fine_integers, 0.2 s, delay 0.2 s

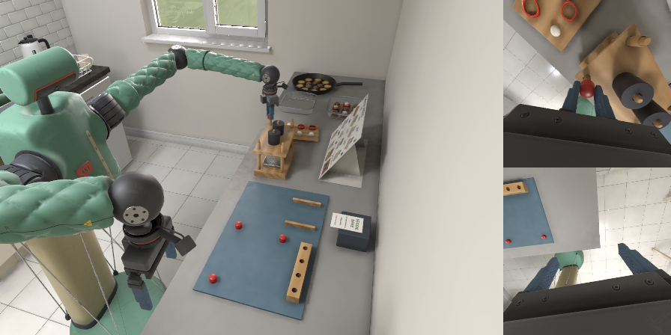R 653 -487 1312, 0 0 -100, 0 -100 0, 110. L 682 661 1058, 0 0 -100, 50 -87 0, 27. Base. Camera 935 -865 1900, -18 78 -60, 98 21 -3
65292,-48650,131238,31413,9,-27,11000,68209,66084,105757,30332,8157,59,2668,0,0,0

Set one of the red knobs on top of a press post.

65288,-48653,131233,31420,9,-29,11000,68225,66117,105652,30338,8158,71,3768,0,0,-2
